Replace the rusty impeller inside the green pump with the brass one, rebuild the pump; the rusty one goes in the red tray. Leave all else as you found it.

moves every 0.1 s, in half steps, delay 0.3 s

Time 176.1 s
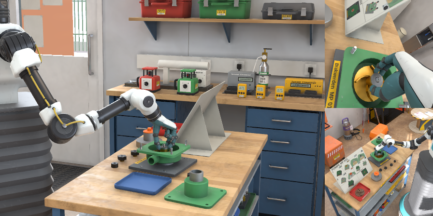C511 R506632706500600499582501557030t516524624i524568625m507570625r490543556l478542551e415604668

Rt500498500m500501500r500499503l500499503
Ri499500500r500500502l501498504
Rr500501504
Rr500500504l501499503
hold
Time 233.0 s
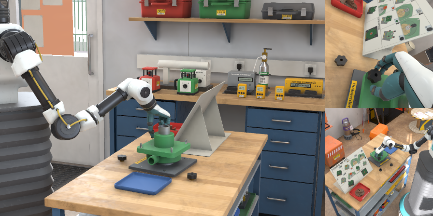C511 R501625724500600500571500570034t515524625i524575626m507572626r490540566l478539560e415607683

R444500559i500501500
R439502530t511508500m500501500
R458500494t510512499
R497502454t503504499
R533502439t499500500
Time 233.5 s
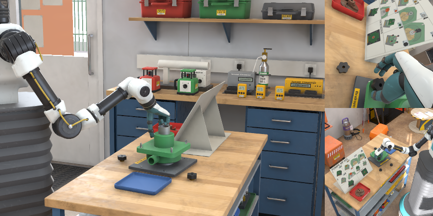C511 R497625733500600500572500570036t512518625i524569626m506569625r490540566l478539560e414607693

R560504449
R565506471m498488498
R540504514i498492499m499493499
R508500551i499496499m500499500
R468500569
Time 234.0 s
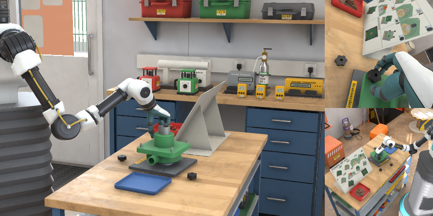C511 R501625724500600500571500570035t515524624i525576626m506572626r490540566l478539560e415607683

R444500559i500501500
R441502531t510508500i500501500
R460502495t510512499
R498502455t503504500
R533502439t499500500
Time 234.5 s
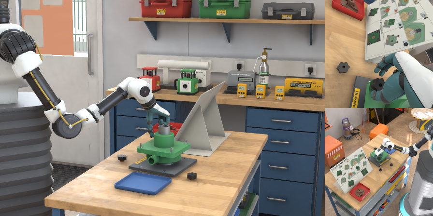C511 R497625733500600500572500570036t512519625i524570625m506569625r490540566l478539560e413607693

R560502449
R562506473m498489497
R540504514i498492499m499494498
R508500551m500499500
R469500567i500499500
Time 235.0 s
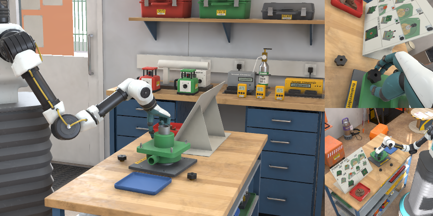C511 R501625724500600500571500570034t515524624i525575626m506572626r490540566l478539560e415607683

R444500559t502501500
R438500532t511507500
R457502496t511512499
R498504455t503504500
R533504439t500501500
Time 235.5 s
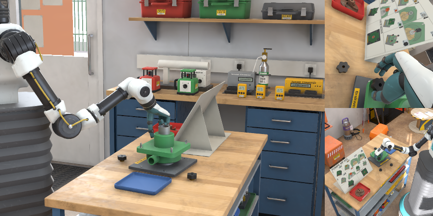C511 R497625733500600500572500570036t511518625i524569625m506569625r490540566l478539560e414607693

R560502449t498499500
R565506471m498489497
R540504514t499499500i498492499m499494498
R508500551m500499500
R469498567i500499500
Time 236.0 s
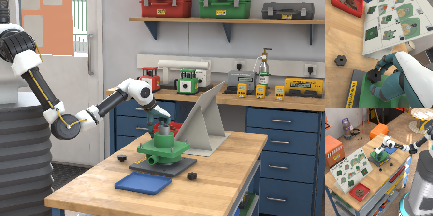C511 R501625724500600500571500570034t516525624i525575626m507572626r490540566l478539560e415607683

R444500559i500501500
R438502532t510508500m500501500
R457500496t510512500
R497502454t503504500
R533502439t500501500
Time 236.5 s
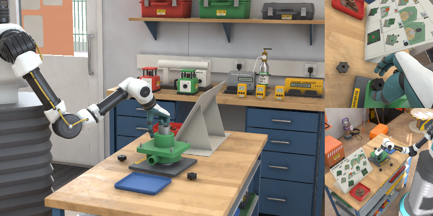C511 R497626733500600500572500570036t511518625i524569625m506569625r490540566l478539560e414607693

R560504449t498499500
R564506473i500498500m498488498
R540504514i499492499
R507500553m500499500
R469500567i500499500
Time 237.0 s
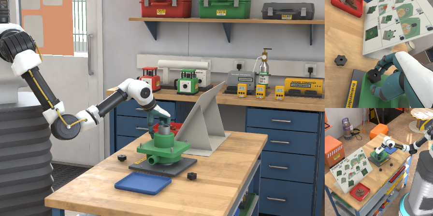C511 R501626724500600500571500570034t515525624i525575626m506572626r490540566l478539560e415607683

R444500559t502501500
R439500530t512508500
R457500496t511512499
R498504457t503504500
R533504439t499500500
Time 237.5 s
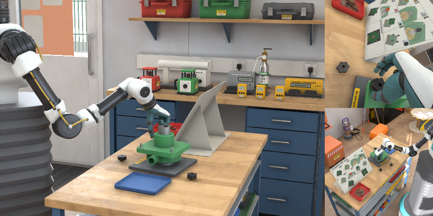C511 R497626733500600500572500570036t511518625i524569625m506570625r490540566l478539560e413607693

R560504449
R562506473m498489498
R540504514i498492499
R508500551m500499499
R469500567i499500500m500501500
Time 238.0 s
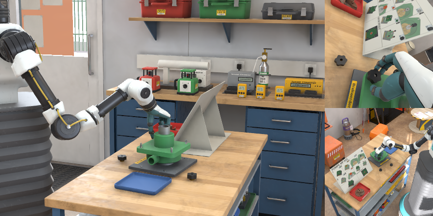C511 R501626724500600500571500570034t515524624i525575626m506572626r490540566l478539560e415607683

R443500561i500501500
R438500532t511508500
R457500496t511512500
R498504455t503504500
R533504439t499500500
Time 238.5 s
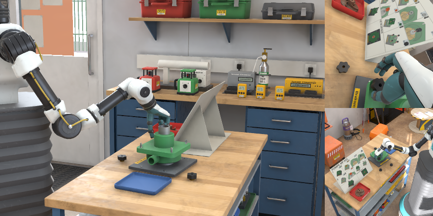C511 R497626733500600500572500570036t511518625i523570625m506570625r490540566l478539560e413607693

R554504453
R555506476m499489498
R536504493i498492499m500493499
Rm500498500
Ri500499500m500501500
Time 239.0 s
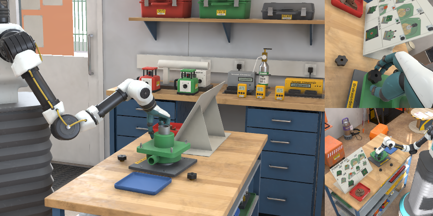C511 R500626725500600500571500570035t515524624i525576626m506572626r490540566l478539560e414607684

hold
hold
R503502528
R500502551
R474502563
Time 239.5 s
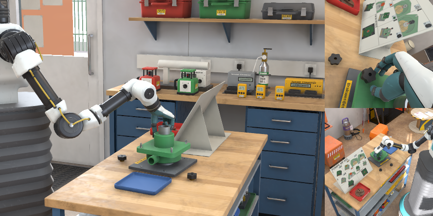C511 R503626724500600500572500570030t515524624i524569625m506570625r490540566l478539560e417605684

R446502558
R438502532t511511500
R458502494t510514499
R497502454t503504500
R532502437t499500500
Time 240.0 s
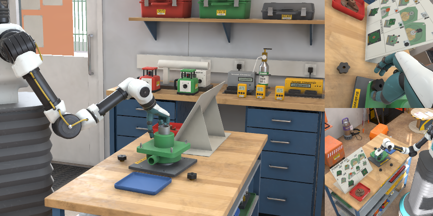C511 R497626733500600500571500570036t512518625i524569625m506570625r490540566l478539560e413608694

R559502450t498498500
R564506473m498488498
R540504514i498492499
R508500551m500498500
R469500567i500499500m500501500
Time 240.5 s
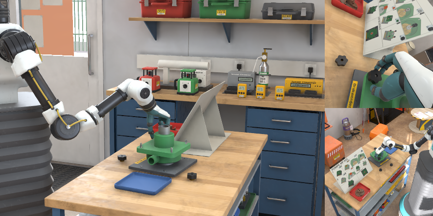C511 R500626724500600500571500570034t515525624i525575626m507572626r490540566l478539560e414607684

R443500561i500501500
R438502534t512507501
R453500501t516512501
R495502458t505504500
R531502439t500501500
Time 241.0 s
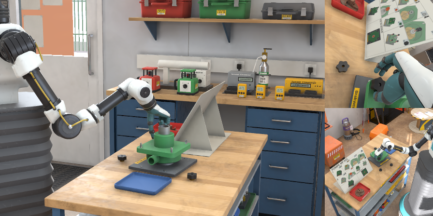C511 R497626733500600500571500570037t509517624i524569625m506570625r490540566l478539560e413607693

R556504454t498499500
R562506474t498499500m497490498
R544504488i497495500m498490498
Rm500497500
Ri500499500m501500500
